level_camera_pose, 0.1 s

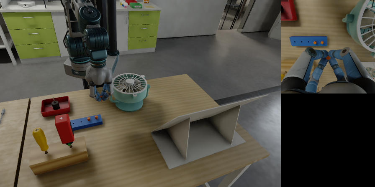R -138 493 579, 0 100 0, 91 0 -41, 8, tips 0 -13 157, 13 0 157, 0 14 157, -14 0 157. Base. Camera 654, 5 62 78, 100 -8 0
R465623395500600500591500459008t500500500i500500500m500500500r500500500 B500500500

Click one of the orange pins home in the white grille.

R476617398500600500591500459000t500509495i487500493m500485493r514500493
